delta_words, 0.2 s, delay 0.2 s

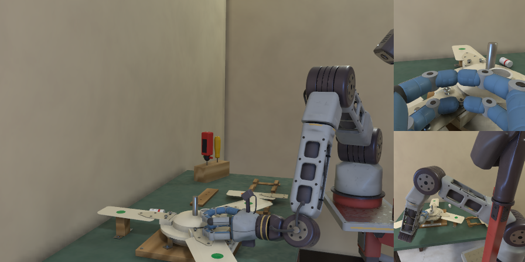R 22 366 991, -88 7 47, 47 -1 88, 0, tips 18 -8 130, 18 5 130, -18 12 131, -18 -9 131. Base. Camera 1264, 0 13 99, 100 0 0

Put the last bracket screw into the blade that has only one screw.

R right 1 tipaway 0 open 18t500489501i500512501m500505500r500491500 B500500500
